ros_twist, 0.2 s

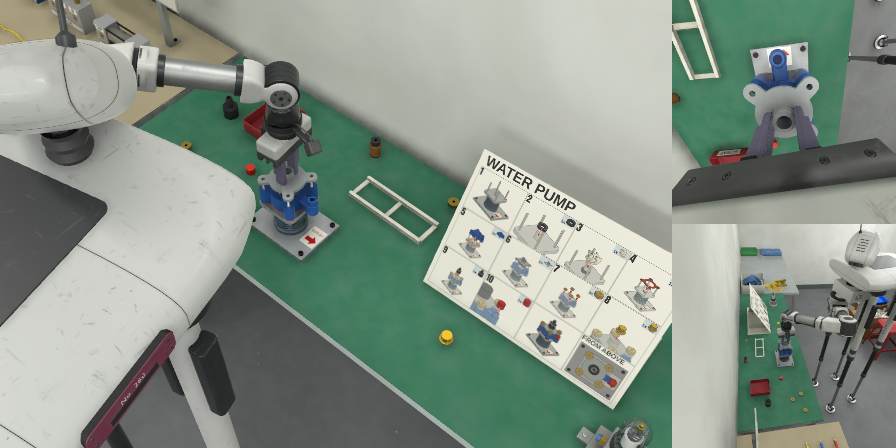R 622 19 163, -1 1 -100, -99 12 1, 27. Base. Camera -206 -543 1250, 55 30 -78, 47 -88 -1

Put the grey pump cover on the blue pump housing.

twist: {linear: {x: 0.001, y: 0.001, z: -0.048}, angular: {x: 0.00, y: 0.00, z: 0.00}}
gripper: {position: 0.018}
cmd_vel: {linear: {x: 0.000, y: 0.000}, angular: {z: 0.00}}
